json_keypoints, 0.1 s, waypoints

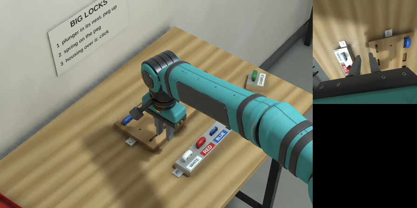R 611 93 75, 0 0 -100, 92 40 -1, 24. Camera -210 479 1141, 63 -28 -72, -43 -90 -3
{"arm": {"points": [612.0, 93.4, 194.9, 591.5, 84.2, 75.0, 631.5, 101.8, 74.8]}}

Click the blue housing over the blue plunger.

{"arm": {"points": [722.2, 141.2, 190.3, 702.4, 132.0, 70.3, 742.4, 149.8, 70.3]}}
